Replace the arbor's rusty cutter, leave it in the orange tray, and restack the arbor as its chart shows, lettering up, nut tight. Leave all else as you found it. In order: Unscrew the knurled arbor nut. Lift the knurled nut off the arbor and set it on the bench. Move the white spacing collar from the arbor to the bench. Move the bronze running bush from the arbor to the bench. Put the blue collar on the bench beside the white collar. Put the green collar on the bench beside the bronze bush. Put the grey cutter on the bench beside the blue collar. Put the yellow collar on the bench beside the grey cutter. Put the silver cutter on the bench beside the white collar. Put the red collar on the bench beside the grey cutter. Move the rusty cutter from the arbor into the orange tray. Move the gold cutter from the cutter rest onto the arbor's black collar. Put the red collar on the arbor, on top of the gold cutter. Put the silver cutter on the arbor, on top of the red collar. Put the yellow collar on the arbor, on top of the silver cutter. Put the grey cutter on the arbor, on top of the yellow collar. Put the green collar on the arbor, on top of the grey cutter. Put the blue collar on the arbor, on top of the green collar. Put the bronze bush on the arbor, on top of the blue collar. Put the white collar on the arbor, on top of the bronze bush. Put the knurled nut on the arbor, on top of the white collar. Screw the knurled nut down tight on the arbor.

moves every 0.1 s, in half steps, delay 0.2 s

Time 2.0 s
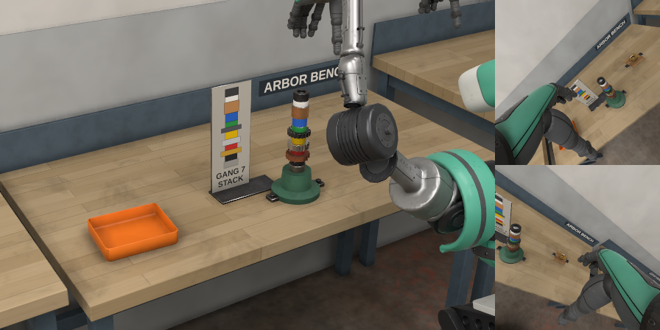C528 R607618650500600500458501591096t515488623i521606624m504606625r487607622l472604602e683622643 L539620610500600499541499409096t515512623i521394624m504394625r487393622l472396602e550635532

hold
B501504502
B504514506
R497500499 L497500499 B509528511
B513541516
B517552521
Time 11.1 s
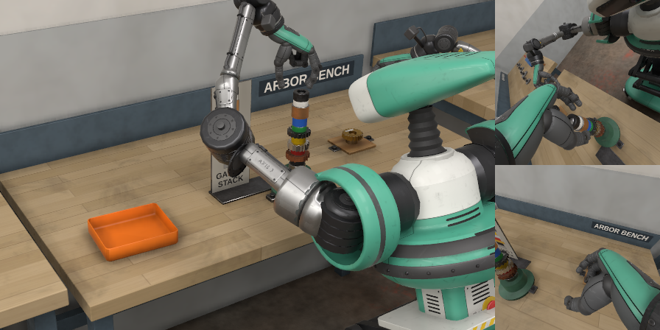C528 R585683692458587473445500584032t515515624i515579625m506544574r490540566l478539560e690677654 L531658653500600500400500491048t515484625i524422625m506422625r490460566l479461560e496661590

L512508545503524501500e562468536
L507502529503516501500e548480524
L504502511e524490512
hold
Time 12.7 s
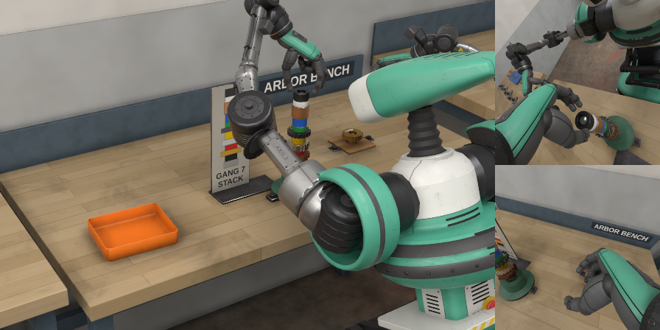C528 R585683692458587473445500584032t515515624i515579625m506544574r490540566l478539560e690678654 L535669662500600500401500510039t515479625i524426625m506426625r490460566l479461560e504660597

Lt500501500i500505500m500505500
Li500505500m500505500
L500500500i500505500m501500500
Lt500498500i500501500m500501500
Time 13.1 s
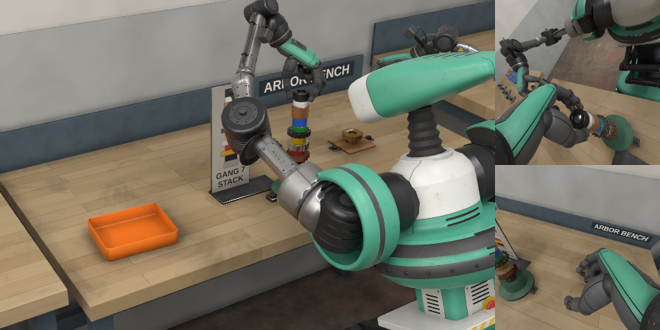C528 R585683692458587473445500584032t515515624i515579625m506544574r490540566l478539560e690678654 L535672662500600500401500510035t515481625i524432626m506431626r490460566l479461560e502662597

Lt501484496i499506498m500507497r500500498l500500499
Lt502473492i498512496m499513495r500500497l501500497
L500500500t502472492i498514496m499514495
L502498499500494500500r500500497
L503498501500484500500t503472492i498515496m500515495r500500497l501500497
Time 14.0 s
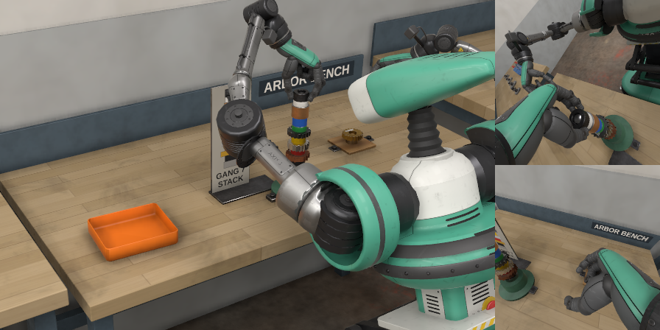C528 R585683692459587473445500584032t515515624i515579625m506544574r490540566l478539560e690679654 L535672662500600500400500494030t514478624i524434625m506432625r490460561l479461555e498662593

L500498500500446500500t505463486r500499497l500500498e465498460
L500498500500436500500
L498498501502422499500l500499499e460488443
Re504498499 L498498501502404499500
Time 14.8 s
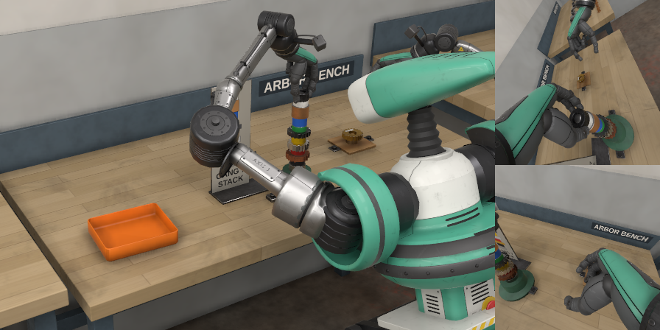C528 R585683692458587473445500584032t515515624i515579625m506544574r490540566l478539560e690678654 L535672662499600500458500409030t516477624i523432625m505432625r490458557l478460552e486656574

L499498498500384500500
L499498498500384500500e557432518
L499498498500384500500
L499498498500384500500
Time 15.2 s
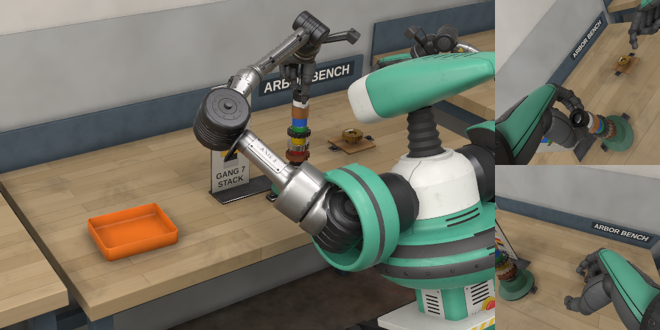C528 R585683692459587473445500584032t515515624i515579625m506544574r490540566l478539560e690678654 L535672663501600500536500407029t515477624i525433625m505432625r490458556l478459551e493644573

L499498498500384500500e586458554
L500498496500384500500
L500498496500384500500e593484560
L500500496498384501500e608480549
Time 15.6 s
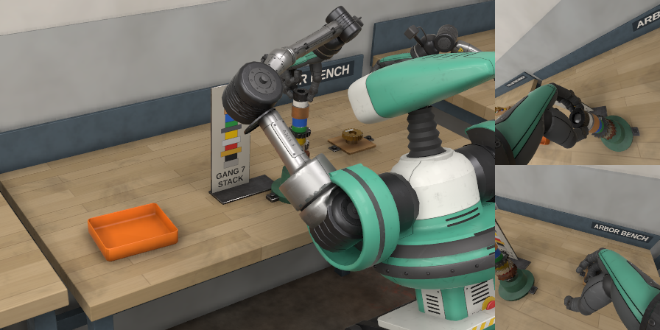C528 R585683692458587473445500584032t515515624i515579625m506544574r490540566l478539560e690678654 L535672663501600500592500461029t515477624i525433625m505432625r490458556l478459551e509635583

L502498495498408501500e602474528
L503498497500452500500
hold
hold
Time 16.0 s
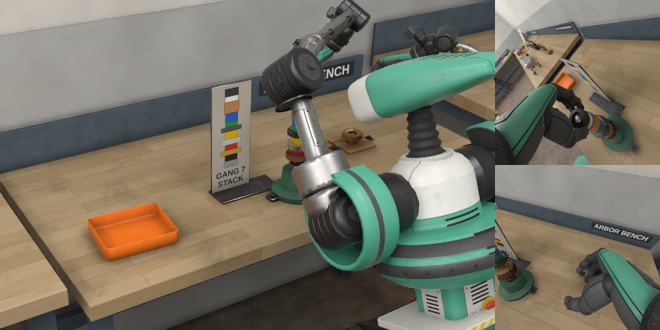C528 R585683692458587473445500584032t515515624i515579625m506544574r490540566l478539560e690678654 L535672663500600500598501521029t515477624i525433625m505432625r490458556l478459551e526632590

hold
L501496497500500500500t502472491i497515496m501514495r500499500
L499496496t500490498i499505499m500505499r500499500
L499494496t500501500i500499500m499500500r500501500
L501494497499504498500t500501500i500499500m499499500r500501500e502494495
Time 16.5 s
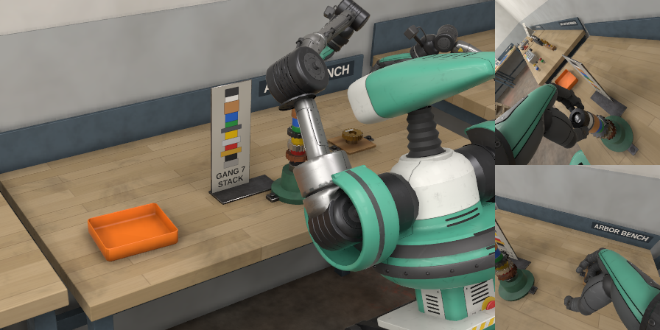C528 R585683692459587473445500584032t515515624i515579625m506544574r490540566l478539560e690678654 L535672663500600500598500522030t515477624i525433625m506432625r490457556l478459551e527632590

L501496497499518498500t500501500i500498500m500498500e495490487
L501500497500536500500t500501500i500498500m500497500
L500502500500570500500t500504499i500494499m500494499r500500501l500501501
L500502500500600500500t499507500i499491500m501492500r500502503e413502449
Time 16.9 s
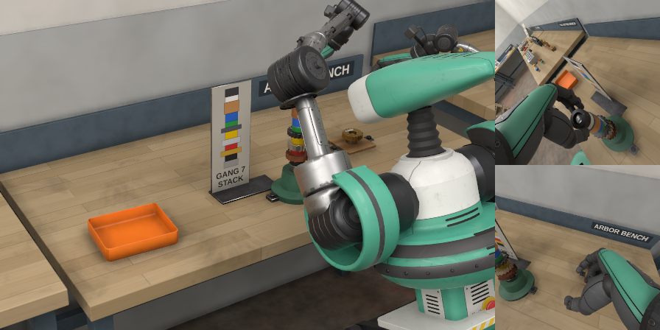C528 R585683692458587473445500584032t515515624i515579625m506544574r490540566l478539560e690678654 L535671662500600500599500515035t516480625i525430626m505430626r490458556l478459551e525630588

L500500500500618500500t500505500i499493500r500501506l501502505
L501500497500620500500t500502500r500501504l501501504e386544453
L502498499500620500500r500500503l501502504
L500500500500618500500r500500502l500500504
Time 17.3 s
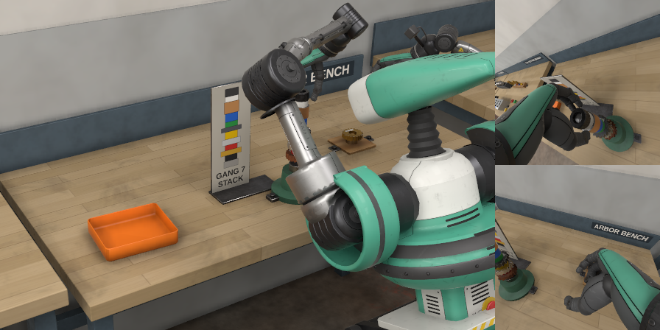C528 R585683692458587473445500584032t515515624i515579625m506544574r490540566l478539560e690678654 L535671663500600500586500449049t515486624i524422626m506422625r490460560l478460554e506633578

L500500500500618500500r500500502e422562462
L500500500500620500500r500500502l500499503
L500498500499620498500r500500502l501500502
L498500501499620498500r500500502e469568515
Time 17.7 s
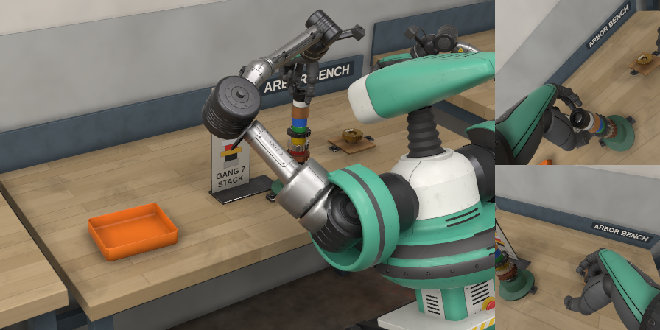C528 R585683692458587473445500584032t515515624i515579625m506544574r490540566l478539560e690678654 L535671662499600500521500402048t515485624i524422626m506422626r490460563l478461558e490646571

L500500500499620498500r500500502
L500502500499620498500t500497500i500503500m500503500e506550552
L503500501498620501500t500495500i500505500m500505500
L503500501500620500500i500505500m500505500
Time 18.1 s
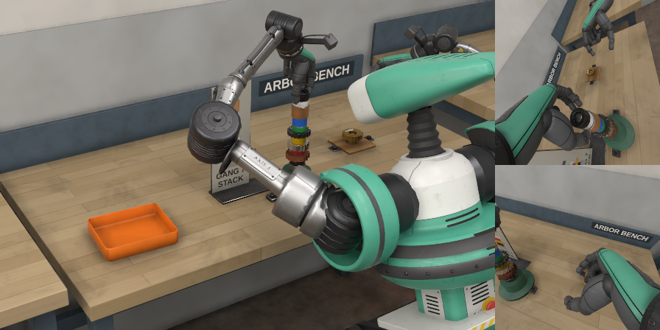C528 R585683692459587473445500584032t515515624i515579625m506544574r490540566l478539560e690678654 L535671662499600500442500419048t515485624i524422626m506422626r490460565l479461560e487658577

L504502500500620500500t500496500i500506500m500505500e567510587
L502502499498614501500t500497500i500506500m500505500
L502500499498574501500t500497500i500506500m500505500
L501500497498532501500t500496500i500503500m500505500
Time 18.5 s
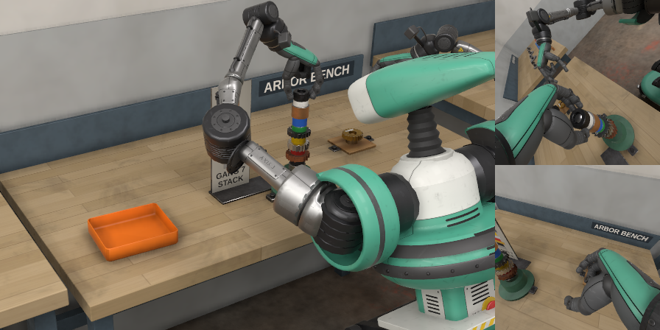C528 R585683692459587473445500584032t515515624i515579625m506544574r490540566l478539560e690678654 L535671663500600501401500487037t515480624i524429626m506428626r490460566l479461560e499661593

Lt499501500i500500499m500506500
L499500498t499496499i499504499m500503499
Lt501484497i499510498m500508497r500500498l500500498
L500500500500490500500t502473493i498514497m500512495r500500497
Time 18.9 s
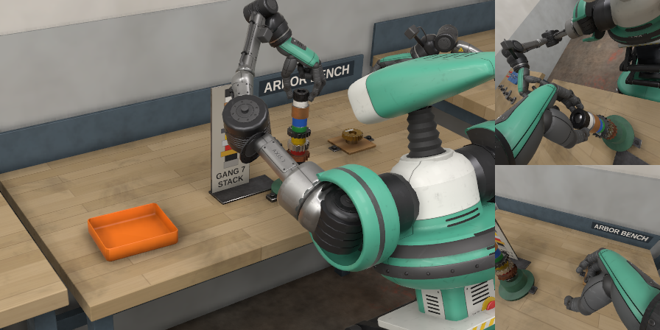C528 R585683692458587473445500584032t515515624i515579625m506544574r490540566l478539560e690678654 L535671662501600500401501511034t515480624i524431625m506432626r490460566l479461560e503661596

L499498498500476500500t501480495i499510497m500509496l501500497
L499498498500448500500t501483496i499508498m500508497r500500497e454502460
Re502498499 L498498501501414502500r500500497l501499497
L498498501502390499500t503482496i498509498m500509497
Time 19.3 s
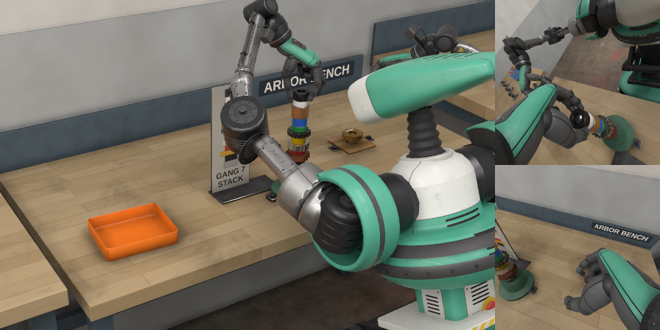C528 R585683692459587473445500584032t515515624i515579625m506544574r490540566l478539560e690678654 L535672662500600500400500500031t514478624i524433625m506432625r490460563l479461557e498661593

L497496499502380499500t503480495i498510497m500510496r500500497l500500498
L497498499501380497500t503478495i498511497m500511496r500499497l500500498
L497498499502380499500t503479495l500500498e482452434
L499496498502378499500t503480495r500499498l500499498
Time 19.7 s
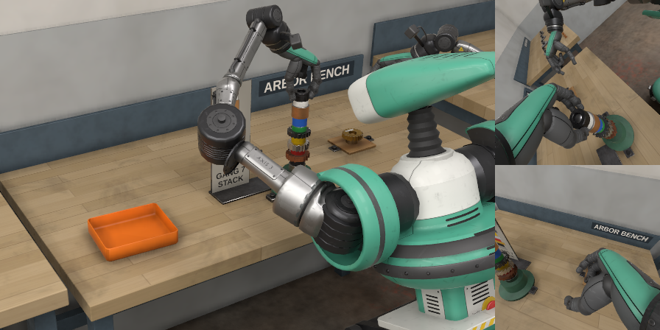C528 R585683692458587473445500584032t515515624i515579625m506544574r490540566l478539560e690678654 L535671663500600499426499433031t515478624i524432625m506431625r490460560l479460555e487658577

L499496498502378499500
L499498498502378499500e539430491
L499498498501380502500r500499499l500499499
L499496498501378502500e565448538
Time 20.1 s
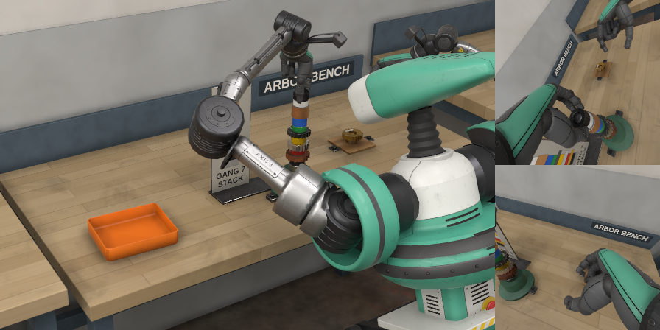C528 R585683692458587473445500584032t515515624i515579625m506544574r490540566l478539560e690678654 L535671663501600499500499400031t515477624i525432626m507431626r490459557l479460552e490646571

L499496498500378500500
L499498498500378500500t503480495r499499499l500499499
L499496498499378503500e597464558
L501496497499380503500e601474558
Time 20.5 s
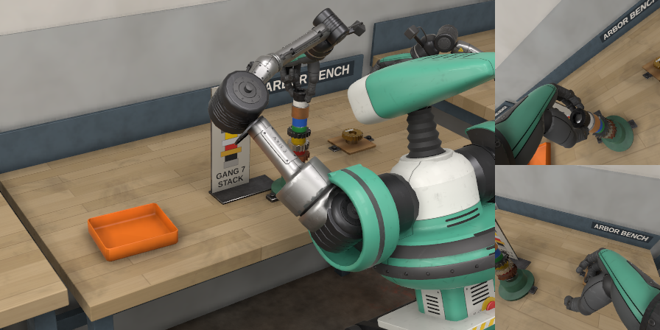C528 R585683692459587473445500584032t515515624i515579625m506544574r490540566l478539560e690678654 L535671663501600500574499432031t516477624i525432626m507432625r490458557l478459552e504637580

L501498497500380500500e611476550
L499498498500404500500t501490498i499506499m499506498e600480533
L501494497501448502500t499500500i500500501m500500501
L501496497501494502500t500501500i500499500m500499500
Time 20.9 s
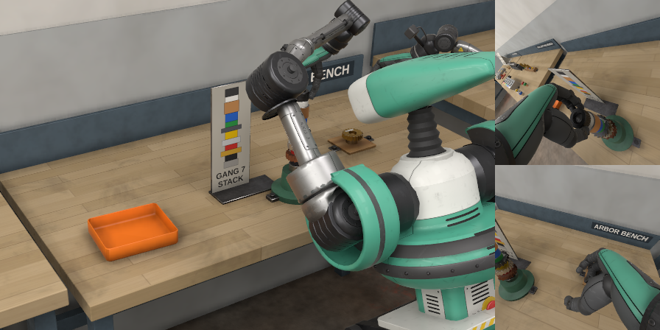C528 R585683692459587473445500584032t515515624i515579625m506544574r490540566l478539560e690678654 L535671662501600500600499509031t517478624i525432626m507432625r490457556l478458551e524632589

L499498498500524500500t500502500i500499500m501499500
L500498500500554500500t500502500i500498499m500498499e467484466
L500500500500586500500t500502500i500497500m500497500
L502500499500610500500t499507500i500491500m500491500r500501504l500501501e406506443
